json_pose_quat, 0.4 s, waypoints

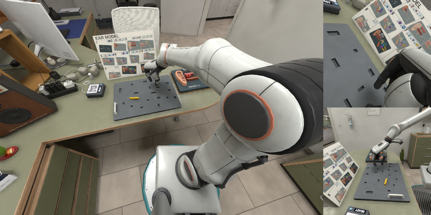R 571 212 88, 8 -5 -100, 77 64 3, 22, tips 21 36 176, 22 97 178, 8 62 106, -14 57 94, -31 55 85. Camera 12 157 602, 56 0 -83, 0 -100 0
{"arm": {"position": [0.571, 0.212, 0.088], "rotation": [0.047, 0.427, 0.903, -0.007], "gripper": 0.022, "thumb": [0.021, 0.036, 0.176], "index": [0.022, 0.097, 0.178], "middle": [0.008, 0.062, 0.106], "ring": [-0.014, 0.057, 0.094], "little": [-0.031, 0.055, 0.085]}}

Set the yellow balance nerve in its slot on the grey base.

{"arm": {"position": [0.486, 0.339, 0.070], "rotation": [0.012, 0.625, 0.780, 0.013], "thumb": [0.021, 0.036, 0.177], "little": [-0.030, 0.056, 0.084]}}
